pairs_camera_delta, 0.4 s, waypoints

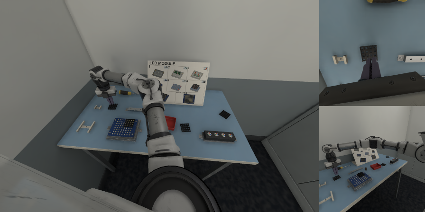R -337 -26 748, 1 70 72, 99 -9 8, 3. Base. Camera 578, 0 -69 -72

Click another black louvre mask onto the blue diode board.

position x=-5 y=+13 z=+23 rotation rx=+0.7 ry=+4.8 rz=+5.1 grip=+3 | base forward=+0 left=+0 turn_left=+0.0
